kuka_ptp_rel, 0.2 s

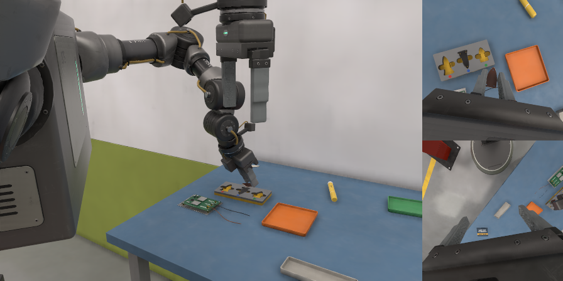R joints 153 7 -126 123 -34 41 -154, 378 -78 389, 0 0 -100, 0 100 0, 110. L joints 95 34 -122 115 -64 -36 2, 542 285 92, 46 14 -88, 24 -97 -3, 24. Torso joints 816. Base. Camera 198 -549 488, 25 92 -29, 96 -27 -3

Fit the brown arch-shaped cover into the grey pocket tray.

L: PTP_REL {A1 -2.14, A2 -3.87, A3 -0.29, A4 -7.74, A5 -5.06, A6 -0.19, A7 12.69}
L: GRIP(21.4)
